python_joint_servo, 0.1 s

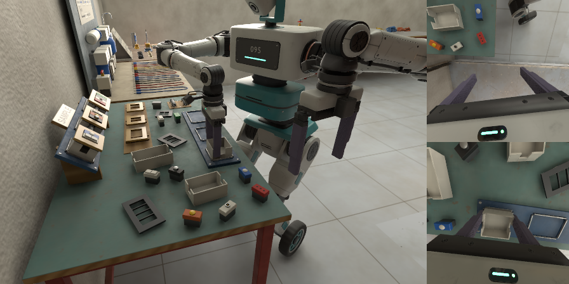R joints 89 8 -94 94 -91 86 113, 397 35 44, 0 0 -100, -45 -89 0, 81. L joints 117 72 -103 97 -80 101 -80, 430 421 187, 0 0 -100, -97 26 0, 128. Torso joints 267. Base. Camera 934 620 508, -59 -64 -49, -73 68 -1
right.servo_j([1.552, 0.136, -1.640, 1.647, -1.593, 1.499, 1.976])
right.gripper.move(0.081)
left.servo_j([2.048, 1.248, -1.800, 1.691, -1.395, 1.771, -1.392])
left.gripper.move(0.128)
torso.move(0.267)
base.move(0.000, 0.000, 0.000)

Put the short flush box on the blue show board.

right.servo_j([1.552, 0.138, -1.640, 1.649, -1.594, 1.497, 1.977])
right.gripper.move(0.098)
